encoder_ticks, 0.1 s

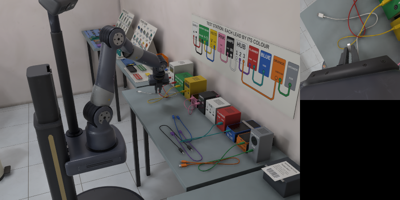R joints -21 25 96 28 49 -73, 451 236 885, 8 41 -91, 98 -20 0, 11. Torso joints 385. Base. Camera -89 -1303 1638, 27 85 -45, 95 -32 -4
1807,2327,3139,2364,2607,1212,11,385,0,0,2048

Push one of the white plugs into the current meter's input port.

1839,2308,3164,2340,2557,1326,0,385,0,0,2048
